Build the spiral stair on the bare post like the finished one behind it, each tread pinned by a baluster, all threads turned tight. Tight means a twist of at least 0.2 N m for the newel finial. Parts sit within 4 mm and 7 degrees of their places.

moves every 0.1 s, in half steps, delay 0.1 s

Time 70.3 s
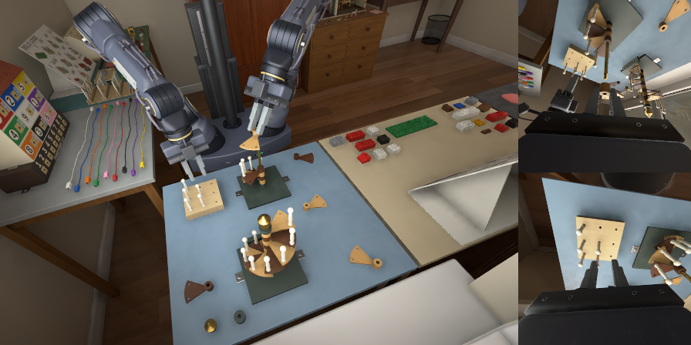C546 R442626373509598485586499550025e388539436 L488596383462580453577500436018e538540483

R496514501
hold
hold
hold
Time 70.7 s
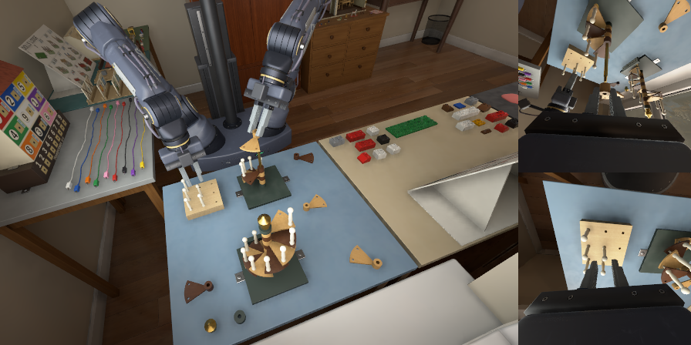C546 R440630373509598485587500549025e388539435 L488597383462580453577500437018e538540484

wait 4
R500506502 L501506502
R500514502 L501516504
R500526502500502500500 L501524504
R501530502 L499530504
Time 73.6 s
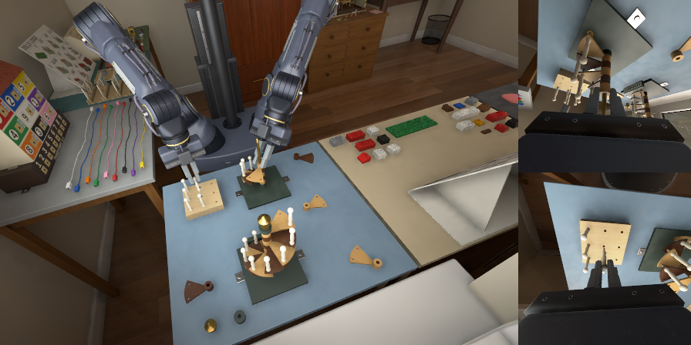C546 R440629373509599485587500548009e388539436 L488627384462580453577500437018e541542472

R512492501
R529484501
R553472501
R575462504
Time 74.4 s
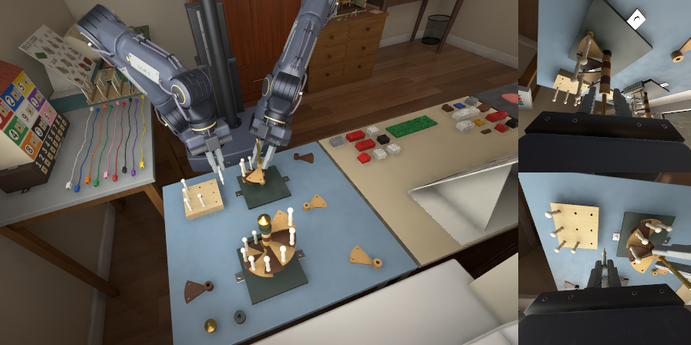C546 R463617373508599485587500548009e396540427 L488627384462580453577500437032e541542472

R588458503 L525462523
R575470504 L541458527500500500504
R545492503 L564482516
R518510502 L583516498
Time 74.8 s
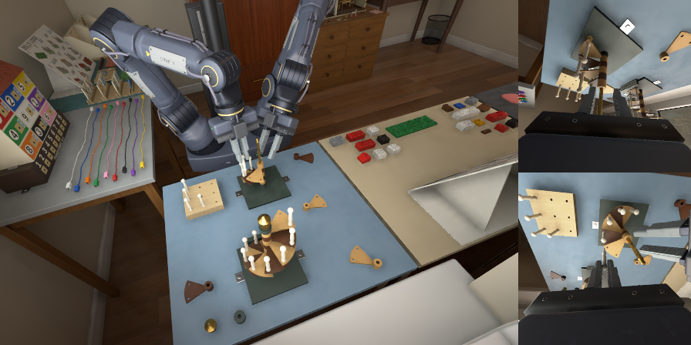C546 R481610373508599485587500549009e406541420 L494620388462580453577500437032e540541482

R502514500 L593540482
L587546472
R498500501502500500500 L576548453
L560548434
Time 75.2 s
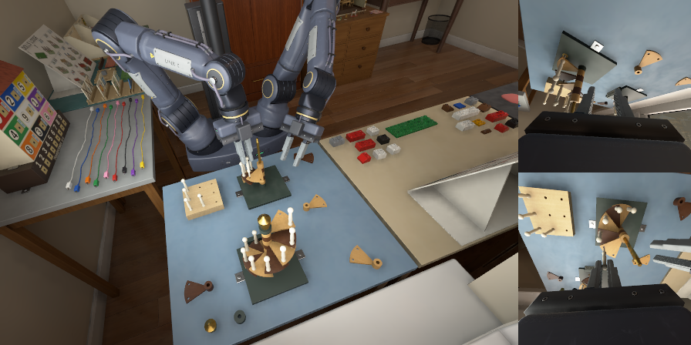C546 R482612373508599485587500548009e408541419 L513628383461580453577500437036e544543480

L541548419
L526544414500498498500
L514538419
L508532436
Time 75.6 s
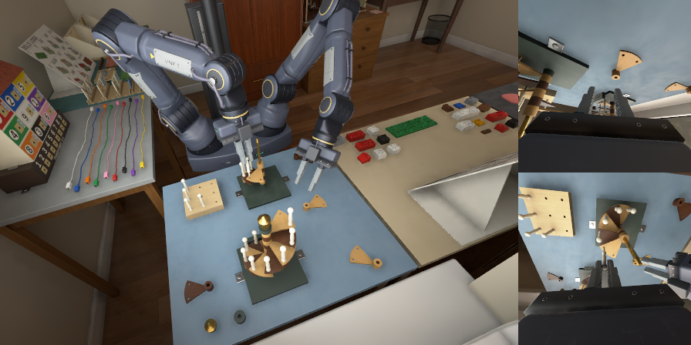C546 R481612373508599486587500548009e408541418 L521638367462580454577500437036e552550463

L505528462
L499522485
L500512500
hold
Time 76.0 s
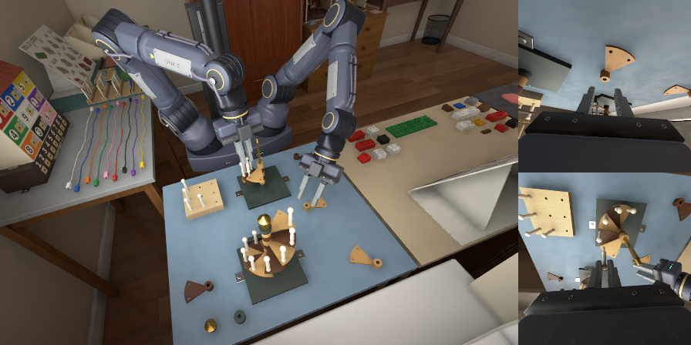C546 R481612373508599486587500548009e408541418 L521644360462580453578500437036e554555453

hold
L498498501
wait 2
R500504500 L498506501
R500510500 L498514501
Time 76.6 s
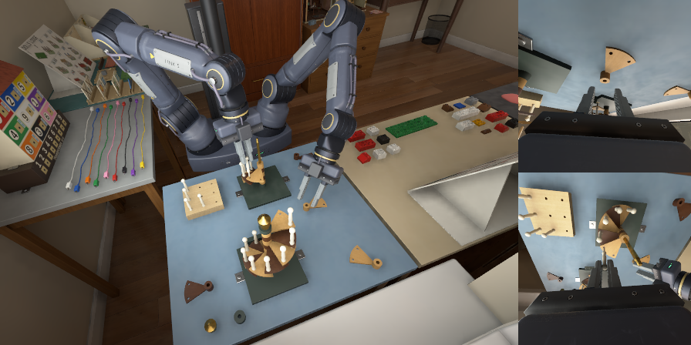C546 R481612373508599486587500548009e408541418 L521644360462580453578500437036e554556453

R498516500 L498524501
R498518501 L498530501
R498518501 L498526501
R498520501 L500516502500500500464
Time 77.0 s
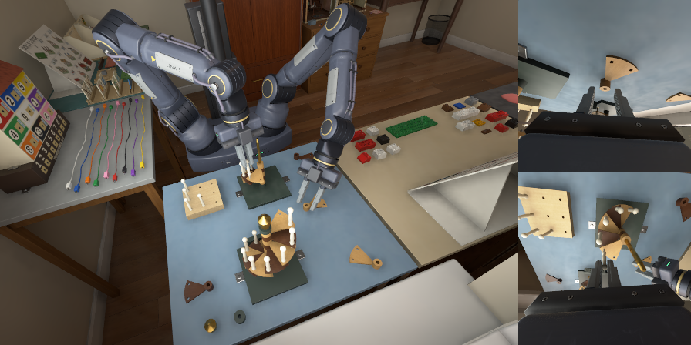C546 R481615373508599486587500548009e409541418 L521649360462580453578500437036e555558451

R498518501 L500506502
R500514502
hold
R498502501
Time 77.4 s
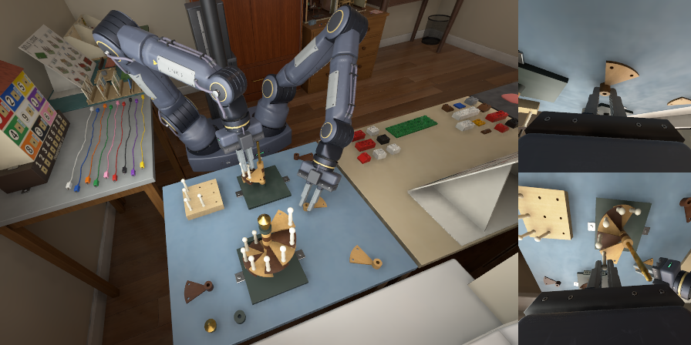C546 R482619373508599486587500548009e409542417 L521651360462580453578500437018e556559450

hold
hold
hold
L500496502
L500486502
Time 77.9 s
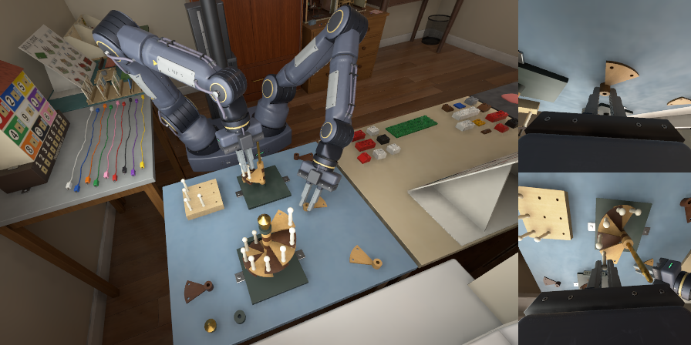C546 R481619373508599486587500548009e409542417 L521651360462580453578500437018e556559450

L500472502
L498454500
L498442501
L498448501
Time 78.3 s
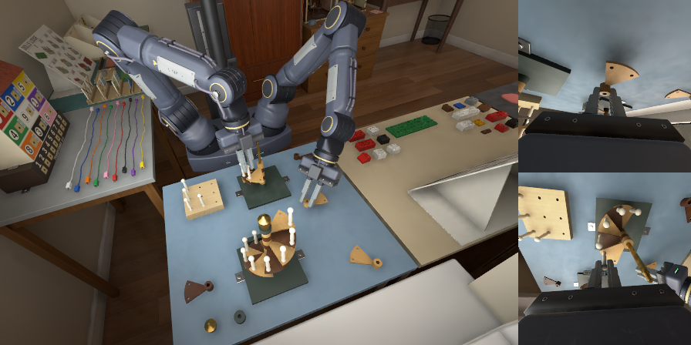C546 R481619373508599486587500548009e409542417 L521644360462580453578500437018e555557452

L500466502
L500484500
hold
L498498501
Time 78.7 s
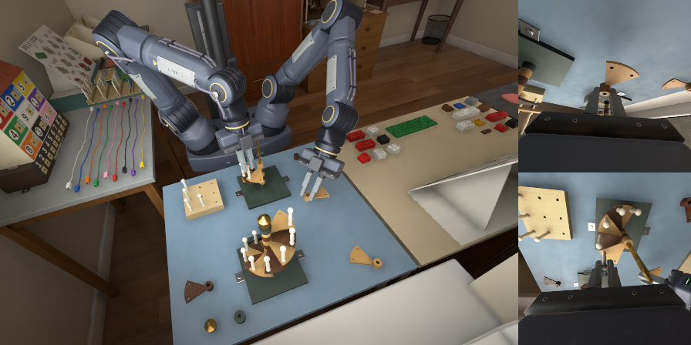C546 R481619373508599486587500548009e409542417 L521638360462580453578500437018e553554455

hold
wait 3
R500498500498500500514
hold
hold
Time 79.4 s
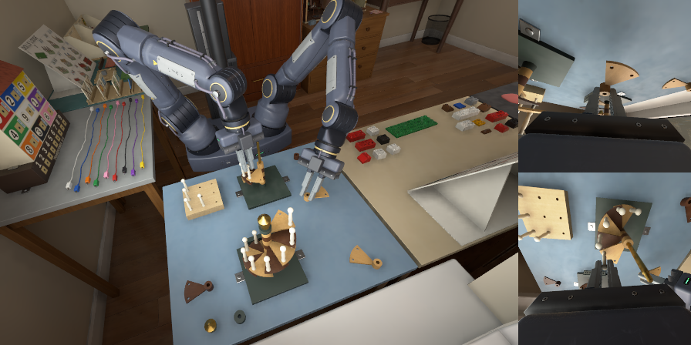C546 R481619373508599485587500548009e409542417 L521639360462580453578500437018e553554455

R500500502
R500498502
R500486502
R501474496
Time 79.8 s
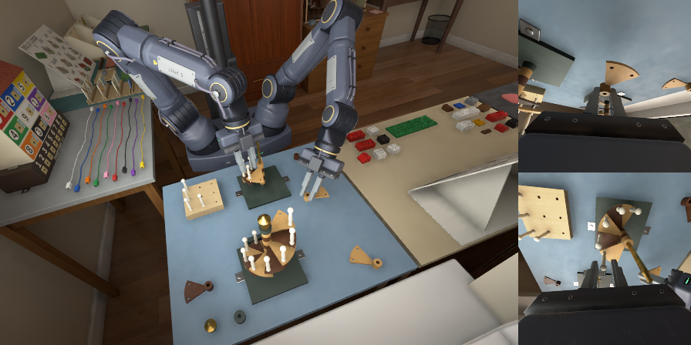C546 R482619373508599485587500548023e409542417 L521639360462580453578500437018e553554455

R512470470497498497500
R522476437493498496513
R525490409491498496500
R519504400491498494500
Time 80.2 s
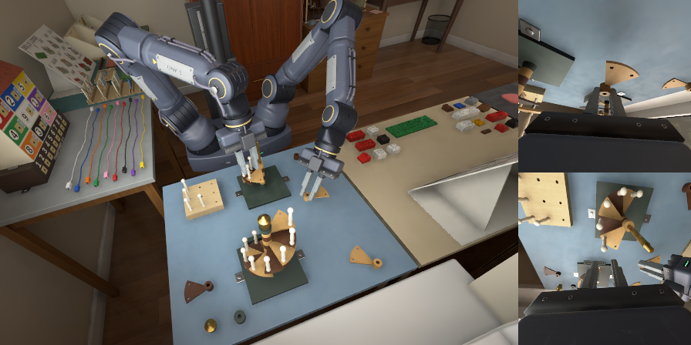C546 R484614365510598482587500549023e411542415 L521639360462580453578500437018e553554455

R499518395489498493500
R478530396487498493500
R461538406487498493500
R449544413489498493500
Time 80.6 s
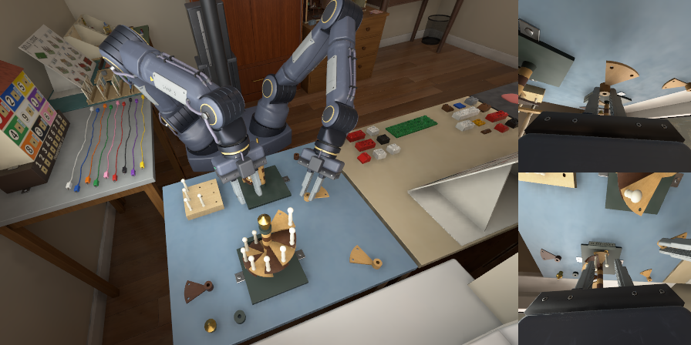C546 R483618343515596476586500551036e415547407 L521639360462580453578500437018e553554455

R444546418489498493500
R442548420489498493500
R442548420487498493500
R442546420487498493500
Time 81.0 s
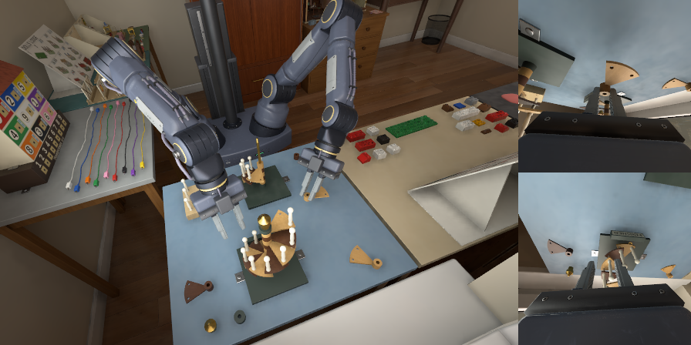C546 R472628326519593469585499552036e411551401 L521639360462580453578500437018e553554456

R443546422489498495500
R443546422489498495500e473540458
R452540435491498494500
R458536444491500494500
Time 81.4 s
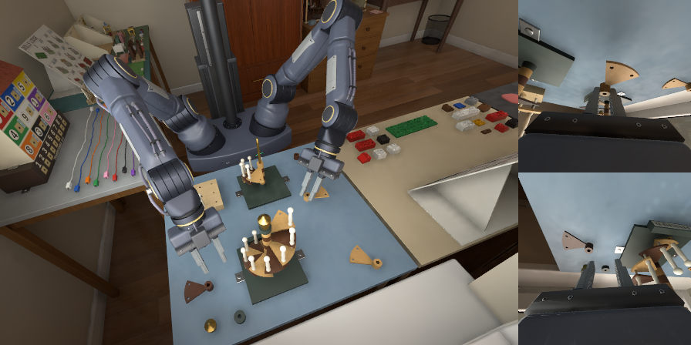C546 R461638310523590463585500553036e406557394 L521639360462580453578500437018e553554456

R477530468
R491524487
R498514500
hold
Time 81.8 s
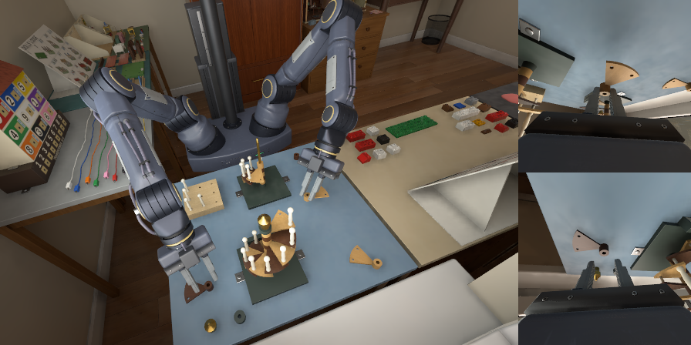C546 R456644304525588460585500553036e403563389 L521638360462580453578500437018e553554456

hold
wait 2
R500504502
R500514502
R499526504
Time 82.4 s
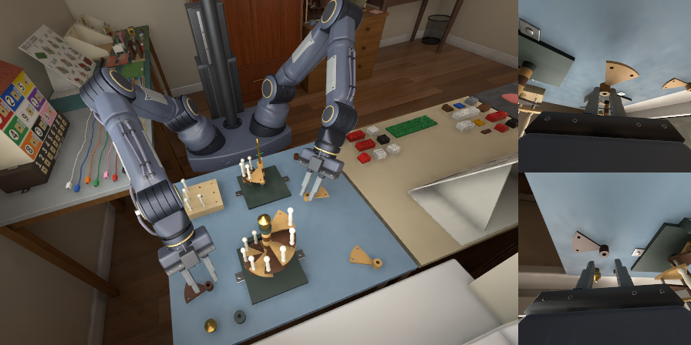C546 R456645304525588460585500553036e403563389 L521638360462580453578500437018e553554456

R499530504
R500524502
R500516502
hold
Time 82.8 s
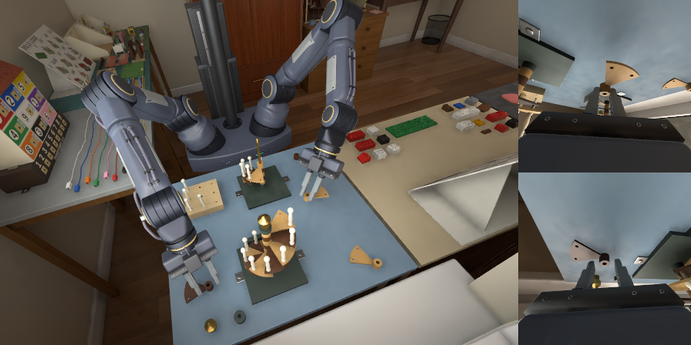C546 R456650304525588460585500553036e403564387 L521639360462580453578500437018e553554456

R501502502
hold
R500498502500500500464
hold
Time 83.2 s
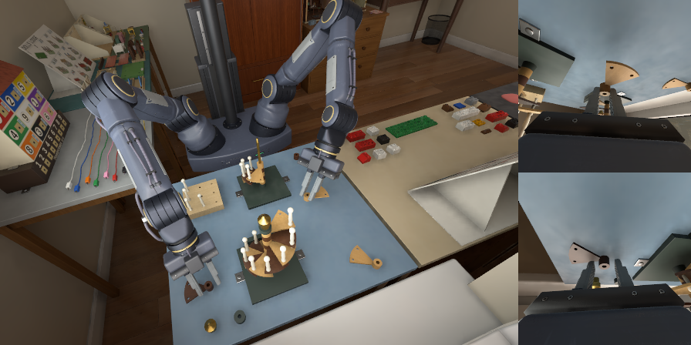C546 R456651304525588460585500553036e404565387 L521639360462580453578500437018e553554456

R500498502
hold
hold
hold
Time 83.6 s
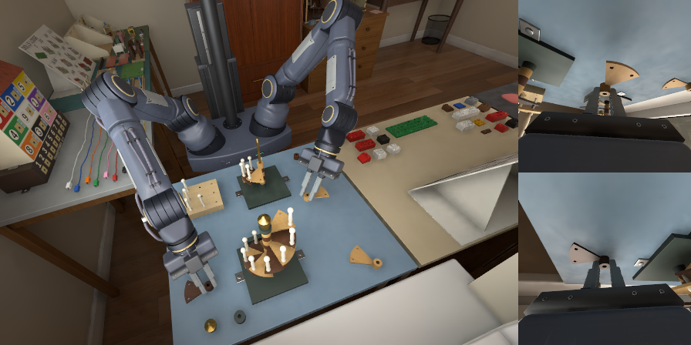C546 R456651304525588460585500553018e403565387 L521638360462580453578500437018e553554456

R500490500
R500476502
R501454504500496500500
R505434512500488500500
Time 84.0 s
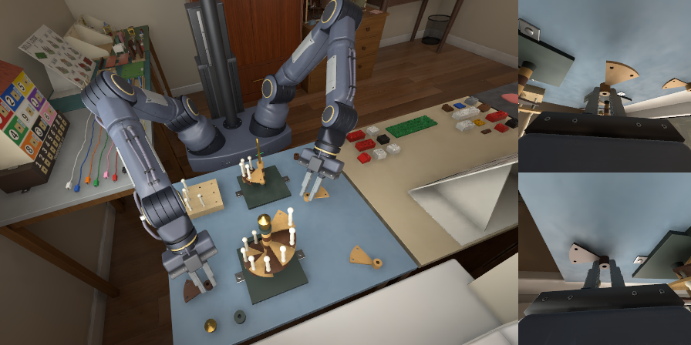C546 R456648304525588460585500553017e403564388 L521639360462580453578500437018e553554456

R510430525500478500500
R518438544500468500500
R525450558500462500500
R529458565500460500500
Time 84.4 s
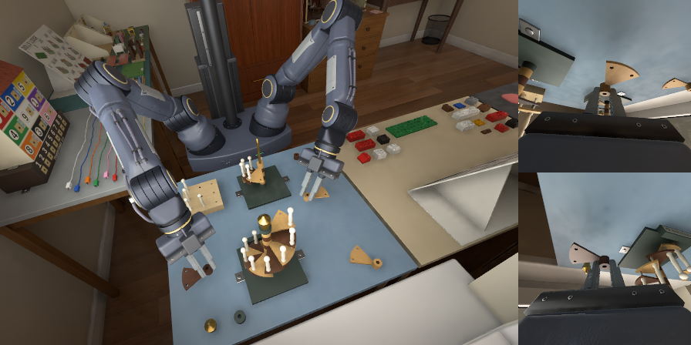C546 R459636310532588465574500567017e399560392 L521639360462580453578500437018e553554456

R531462567500460500500
R528464569500460500500
R529462567500460500500
R528462569500458500500
